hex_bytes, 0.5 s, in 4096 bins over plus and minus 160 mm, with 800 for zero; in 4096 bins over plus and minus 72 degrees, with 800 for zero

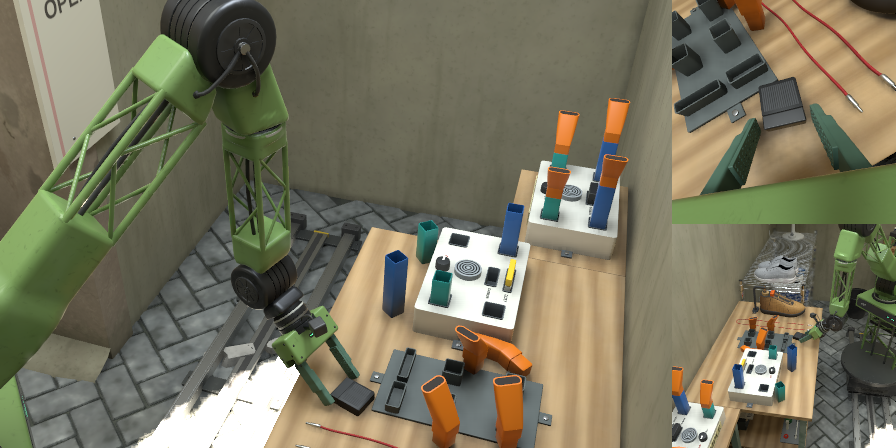R 18 1035 937, 57 71 -42, -60 0 -80, 66. Base. Camera 1049, 0 58 81, 100 -1 0

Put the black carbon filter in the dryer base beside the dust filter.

8027FF8088008008009DF800800800
